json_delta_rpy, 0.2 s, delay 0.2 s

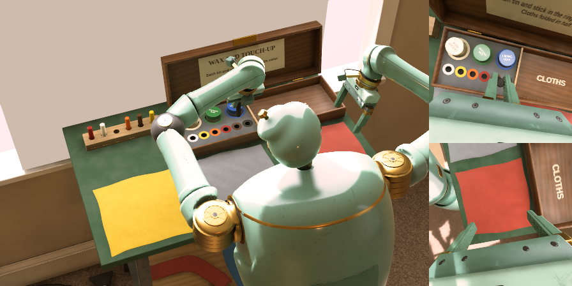R 443 -283 935, 0 34 -94, 100 1 1, 110. L 624 -2 922, 42 2 -91, 1 -100 -1, 14. Base. Camera -763 533 2272, 66 -22 -72, -33 -94 -2

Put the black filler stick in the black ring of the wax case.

{"left": {"position": {"x": -1.0, "y": -6.8, "z": -9.1}, "grip": 0.08}}
